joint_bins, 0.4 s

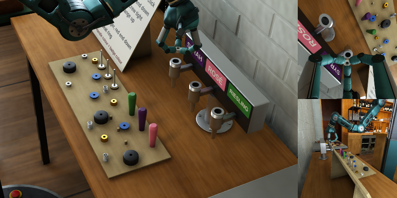R joints -45 34 85 -35 -96 -129, 479 304 207, -1 -1 -100, -96 30 0, 13, tips 0 -15 136, 13 7 136, -12 7 135. Torso joints 776. Base. Camera 709 -799 1010, -20 72 -66, 95 30 4

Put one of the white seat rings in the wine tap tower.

128 128 127 128 129 129 0 128 128 128 128 128 128 128 128 128 128 128 128 128
